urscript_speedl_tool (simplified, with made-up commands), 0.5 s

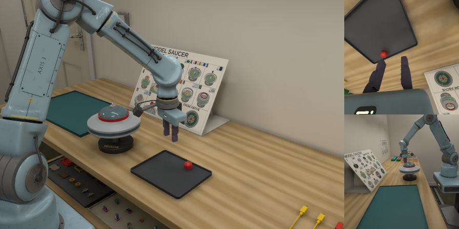R -16 446 865, 0 100 0, -53 0 85, 36. Base. Camera 552, 0 41 91, 100 0 0

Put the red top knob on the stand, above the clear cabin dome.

speedl(in_tool([-0.051, -0.100, 0.095, 0.00, 0.00, 0.00]), a=5)
rq_move(128)
set_base([0.000, 0.000, 0.000])
